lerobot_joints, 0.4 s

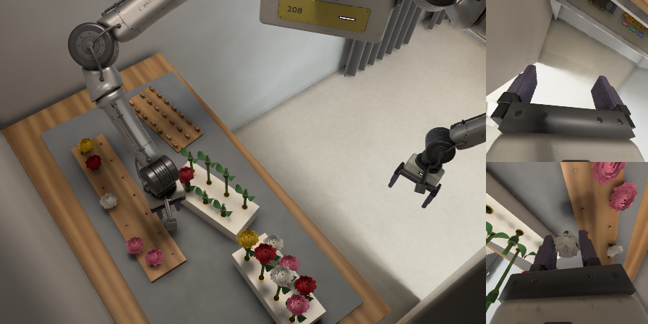R joints 66 47 -112 90 69 -53 13, 463 -307 966, 0 -1 -100, 64 -77 1, 39. L joints 46 71 -116 121 5 -39 71, 253 338 956, 31 -14 -94, -42 -91 0, 94. Torso joints 609. Base. Camera 1001 1 2131, -53 -10 -84, -22 98 2
{"right_j1.pos": 66.4, "right_j2.pos": 47.2, "right_j3.pos": -111.6, "right_j4.pos": 90.3, "right_j5.pos": 69.3, "right_j6.pos": -52.7, "right_j7.pos": 13.4, "right_grip.pos": 42, "left_j1.pos": 46.4, "left_j2.pos": 71.2, "left_j3.pos": -115.5, "left_j4.pos": 120.5, "left_j5.pos": 4.6, "left_j6.pos": -39.0, "left_j7.pos": 71.3, "left_grip.pos": 100, "t1.pos": 609.0, "forward.pos": 0.0, "left.pos": 0.0, "turn_left.pos": 0.0}

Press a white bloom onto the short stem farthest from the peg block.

{"right_j1.pos": 65.8, "right_j2.pos": 44.3, "right_j3.pos": -107.4, "right_j4.pos": 100.5, "right_j5.pos": 63.6, "right_j6.pos": -61.4, "right_j7.pos": 43.9, "right_grip.pos": 41, "left_j1.pos": 46.4, "left_j2.pos": 71.2, "left_j3.pos": -115.5, "left_j4.pos": 120.5, "left_j5.pos": 4.5, "left_j6.pos": -39.0, "left_j7.pos": 71.3, "left_grip.pos": 100, "t1.pos": 609.0, "forward.pos": 0.0, "left.pos": 0.0, "turn_left.pos": 0.0}
